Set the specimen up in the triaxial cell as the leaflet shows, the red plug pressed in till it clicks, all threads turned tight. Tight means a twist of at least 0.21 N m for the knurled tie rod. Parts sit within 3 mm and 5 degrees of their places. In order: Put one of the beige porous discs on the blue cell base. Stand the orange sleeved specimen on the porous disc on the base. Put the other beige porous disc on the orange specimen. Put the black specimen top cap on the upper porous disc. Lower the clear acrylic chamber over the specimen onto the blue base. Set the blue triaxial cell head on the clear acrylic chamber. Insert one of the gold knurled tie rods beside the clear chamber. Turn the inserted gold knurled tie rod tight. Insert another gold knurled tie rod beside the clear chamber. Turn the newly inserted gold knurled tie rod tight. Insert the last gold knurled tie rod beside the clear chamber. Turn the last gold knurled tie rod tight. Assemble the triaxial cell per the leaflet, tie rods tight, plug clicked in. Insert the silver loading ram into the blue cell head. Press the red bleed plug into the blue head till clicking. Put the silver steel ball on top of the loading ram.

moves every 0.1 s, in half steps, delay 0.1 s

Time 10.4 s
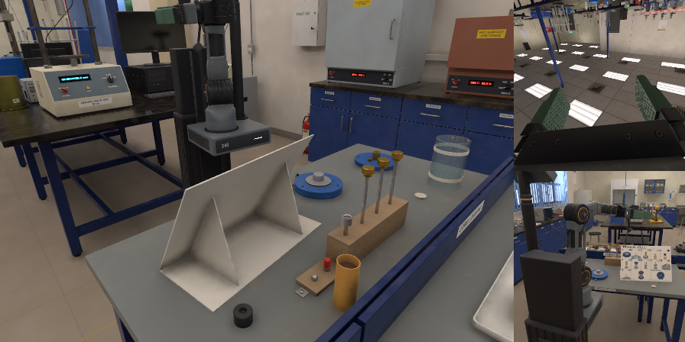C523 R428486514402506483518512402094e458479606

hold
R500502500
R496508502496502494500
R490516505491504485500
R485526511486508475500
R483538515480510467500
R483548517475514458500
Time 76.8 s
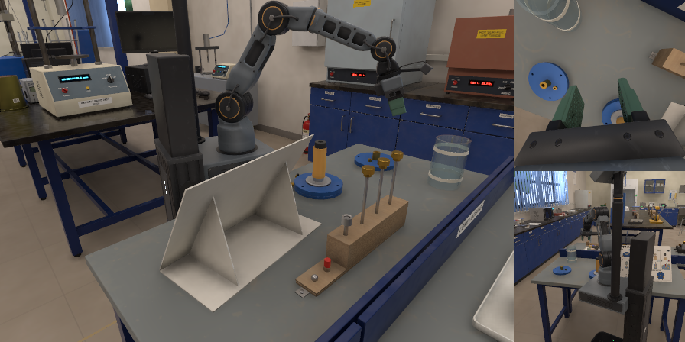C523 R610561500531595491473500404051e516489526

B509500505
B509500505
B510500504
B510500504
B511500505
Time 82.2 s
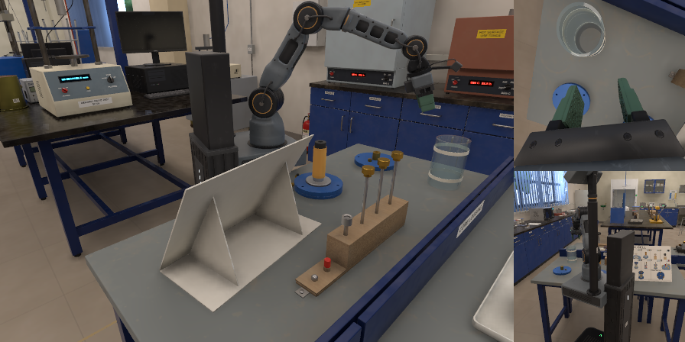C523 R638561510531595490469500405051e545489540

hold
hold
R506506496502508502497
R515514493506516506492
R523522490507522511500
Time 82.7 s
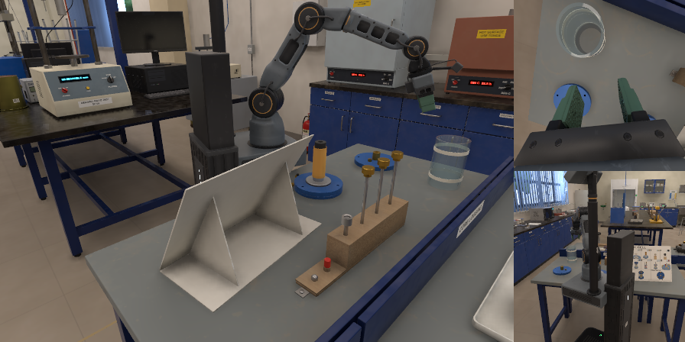C523 R639561510529595490466501406051e546490540

R529526488509528513488
R531528488511532515500
R531528486511534515495
R531528486511534515500
R531528488511534515495
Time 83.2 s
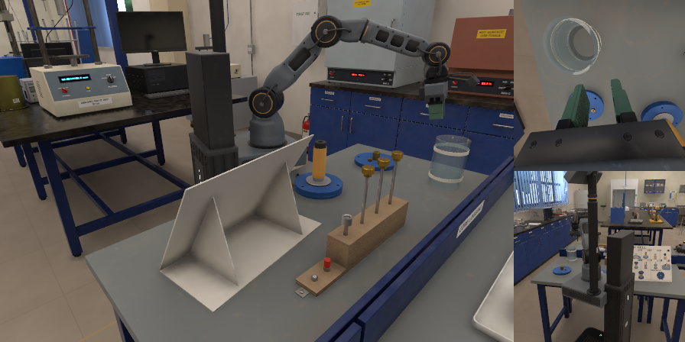C523 R647568507514599492441502419034e559500536

R531530488511534515500
R529532488511532515497
R525536490509528513500
R521542491507522509500
R512544495504512504500
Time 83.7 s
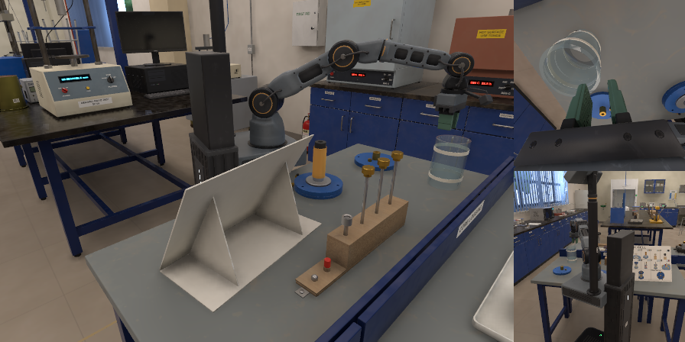C523 R654577504499600499420499440026e573518530

R506540496
R502522498
R500506500500500500500
R500500500
hold
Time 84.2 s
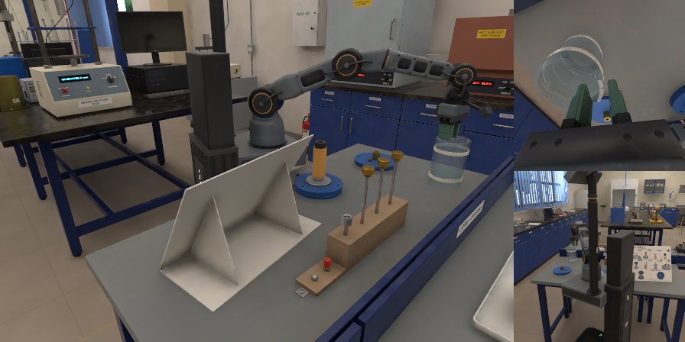C523 R655584503498600500418498443026e576525529

R500502500
R500514500
R500526500
R500538500
R498538500
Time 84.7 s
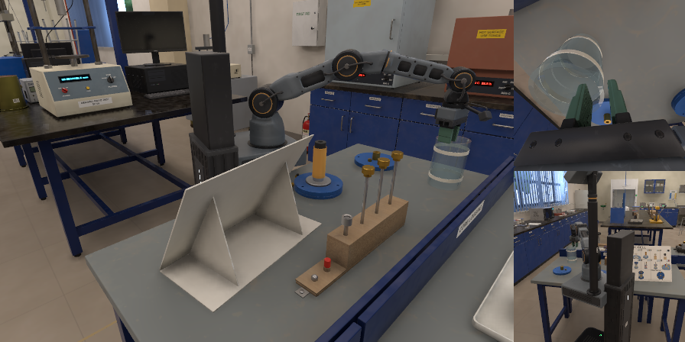C523 R655588503498600500418498443026e576525529

R498534500
R500526500
R500514500
hold
hold
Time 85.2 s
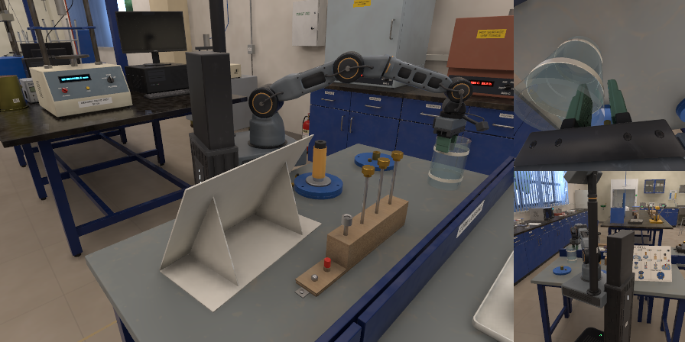C523 R655595503498600500418498443026e577527528

R500500500500500500474
hold
hold
hold
hold
hold
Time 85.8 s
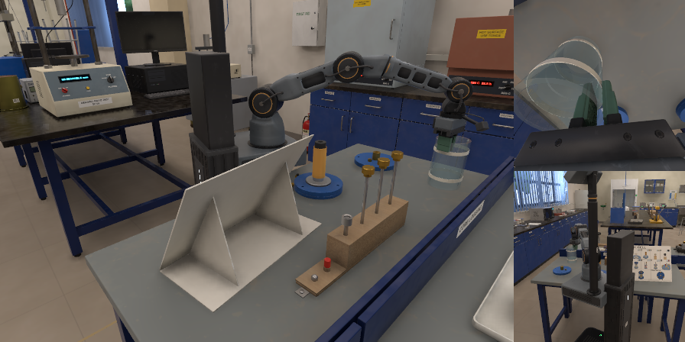C523 R655595503498600500418498443011e577527528

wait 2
R500478500
R498456500
R490438499500498498500
R472432498500496498500
R442436496500494498500
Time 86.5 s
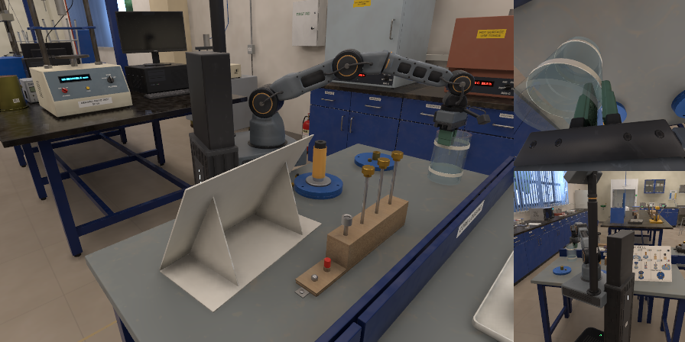C523 R654588503497600500418498442011e576524529

R418444496500490500500
R404448495502488500500
R404450493502488500500
R404452493500488500500
R404450493500488500500
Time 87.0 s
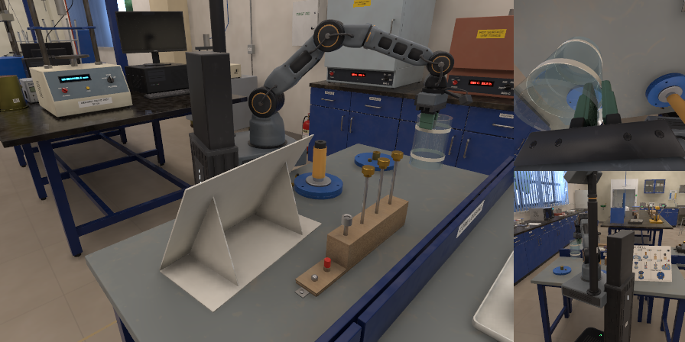C523 R634573502497600500424498435011e558501531

R404450495502488500500
R406450494502488500500
R406450494500488498500
R404450493500488498500
R404450493502488500500
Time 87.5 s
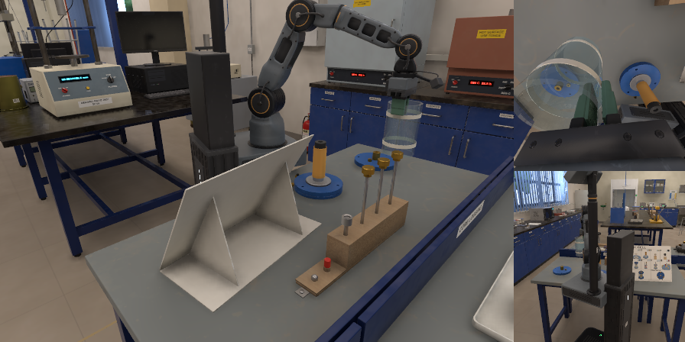C523 R608561500498600500432499427011e537486537

R406450494502488500500
R406450494500488500500
R404450493500488500500
R404452493502486500500
R402456493502486500500
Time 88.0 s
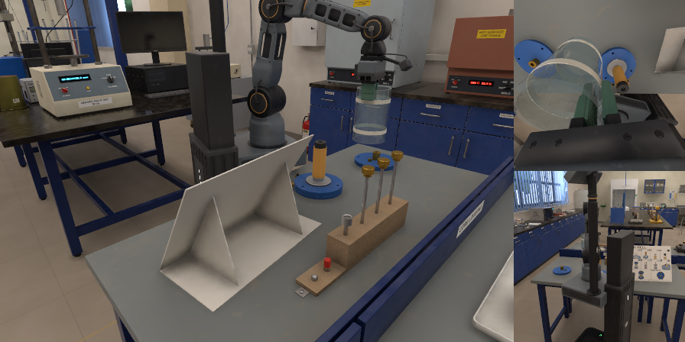C523 R583548498498600500441499420011e516480546

R400464493500488500500
R400476493500488500500
R400496493502488500500
R408518494502490500500
R434538494500492500500
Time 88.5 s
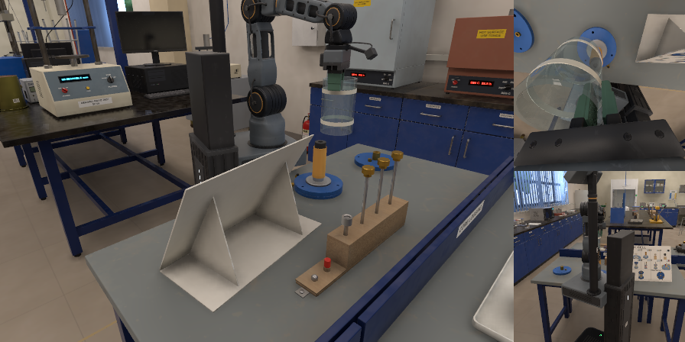C523 R556542496498600501451500413011e502480560

R464552496
R486560497
R496562500
R498562500
R500564500
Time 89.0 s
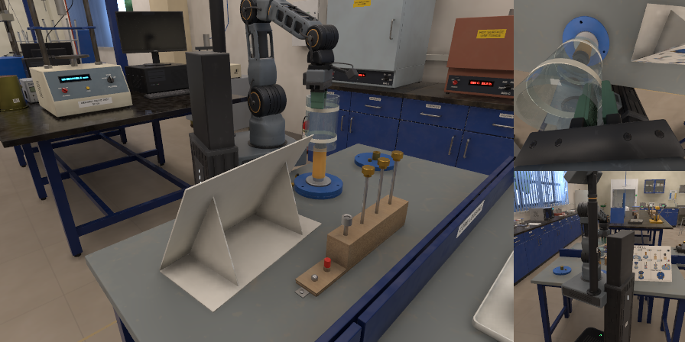C523 R546556495498600501454500411011e502480562

R500564500
R500562502
R500562502
R500560500
R500552500
